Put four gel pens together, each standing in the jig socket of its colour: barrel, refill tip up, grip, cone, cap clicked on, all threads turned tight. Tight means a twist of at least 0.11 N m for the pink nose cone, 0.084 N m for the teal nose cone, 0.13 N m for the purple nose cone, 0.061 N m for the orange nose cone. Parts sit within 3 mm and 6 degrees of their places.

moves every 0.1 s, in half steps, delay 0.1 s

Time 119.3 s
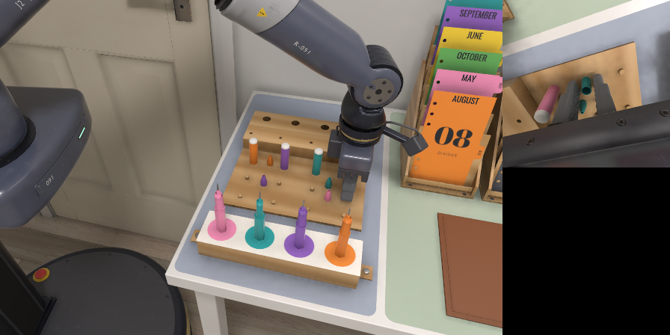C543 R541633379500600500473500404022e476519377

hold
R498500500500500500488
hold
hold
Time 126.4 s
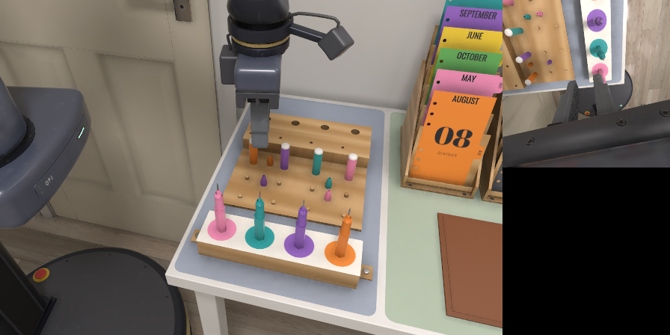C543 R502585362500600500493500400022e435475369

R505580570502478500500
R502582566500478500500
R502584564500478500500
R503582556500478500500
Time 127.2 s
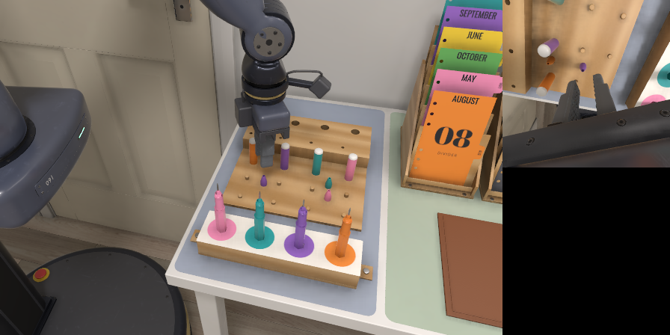C543 R503619386499600500527500404022e455489381

R498532502500490498500
R498520500
R500508498
R500502498
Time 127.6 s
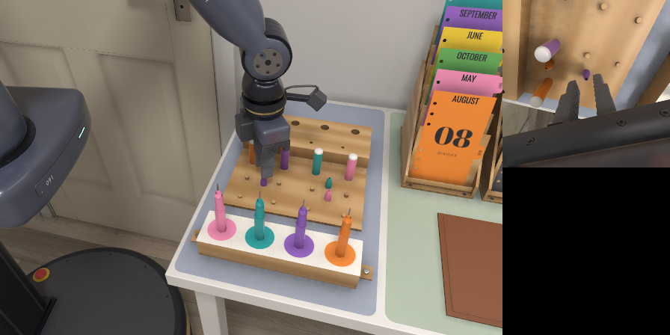C543 R503626387500600500533500405022e460494382

hold
hold
R498510500
R498522500
R498528498
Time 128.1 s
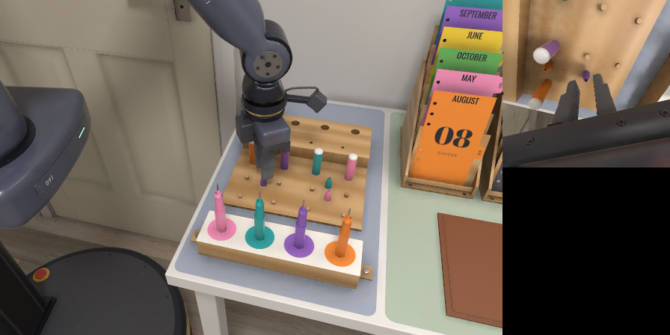C543 R503627387500600500532500405022e461495382

R498528498
R498524498
R498516500
hold
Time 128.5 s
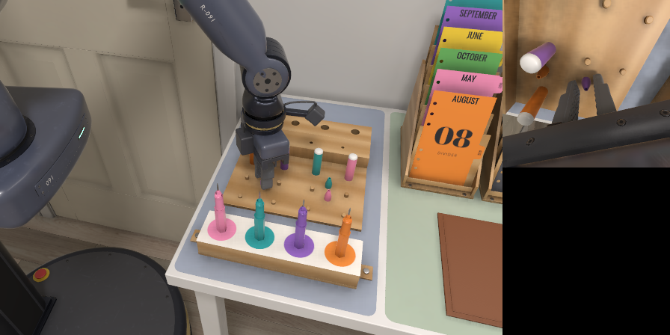C543 R503633387500600500532500405022e464499383

hold
R500498498
R500498498500500500488
hold
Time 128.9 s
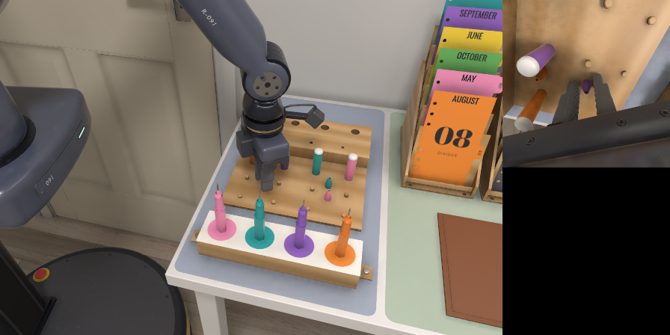C543 R503634387500600500532500405022e465500383

hold
hold
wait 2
R498484498
R497466496500498500500
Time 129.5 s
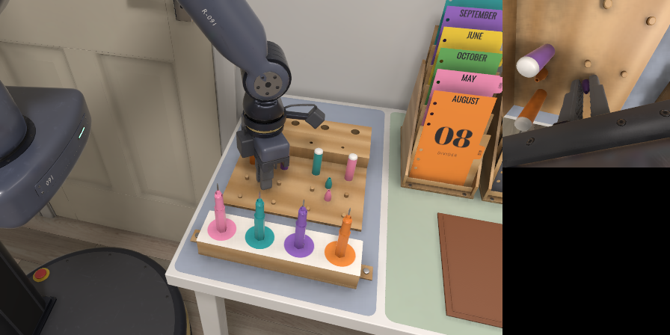C543 R503634387500600500532500405012e465500383

R502444486502488500500
R508426472504476499500
R511422456504464499500
R515426443504456499500
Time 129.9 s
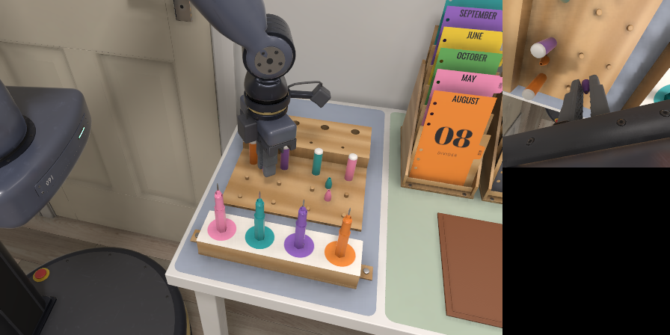C543 R505621382500600502544502410012e459493380

R518430434506456499500
R521432430506454497500
R519436430505454495500
R519438430503454495500
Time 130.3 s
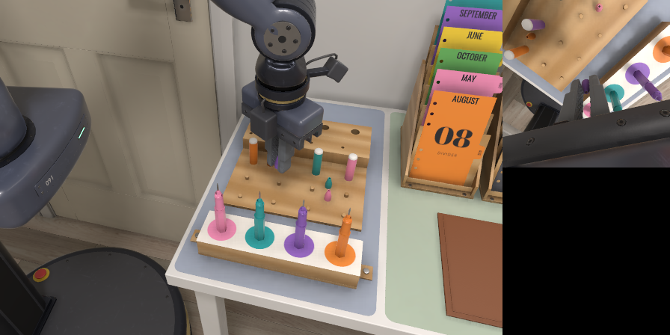C543 R509606368501600506572504431012e452486371

R521442430503454495500
R520454434505456495500
R518470436505454495500
R514492445503456495500
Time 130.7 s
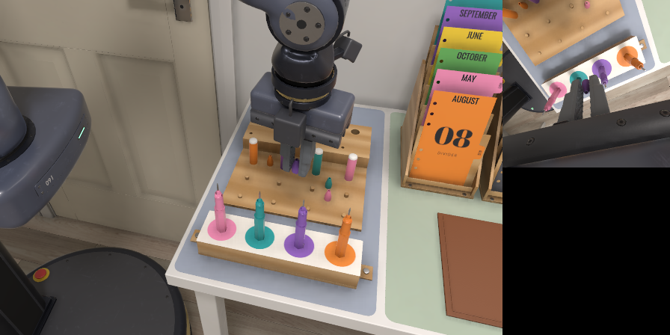C543 R514594353502599511591503459012e448484363

R509514466503462495500
R504528485503470495500
R499526496502484498500
R498518500500496498500
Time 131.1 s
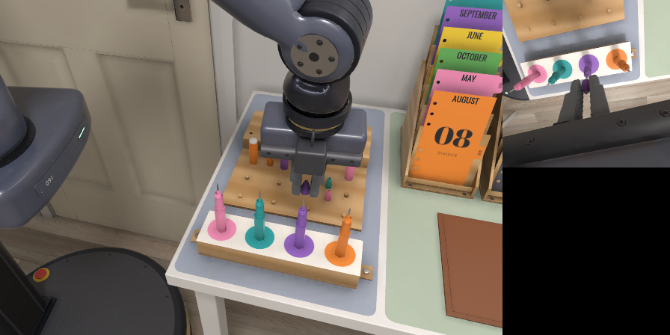C543 R516598347501599514599501485012e451487358

R498508500
R498502500
hold
hold
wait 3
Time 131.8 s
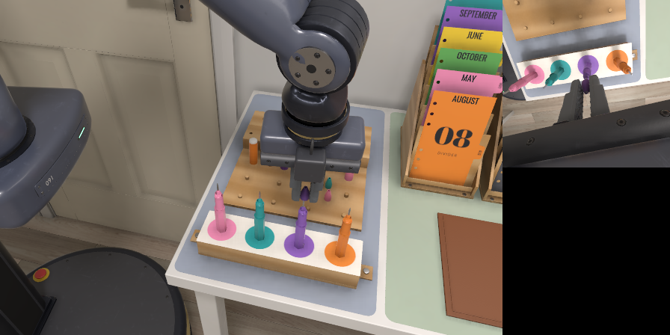C543 R516600347502599514599500485012e452488358

R498506500
R498514500
R498518500
R498518498
R497516496
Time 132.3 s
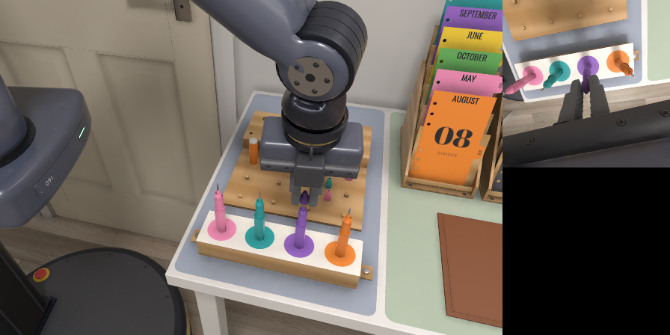C543 R516603347502599514599500485012e453489357

R497512494
R497508494500494500500
R497506496500486498500
R498502498499466494500
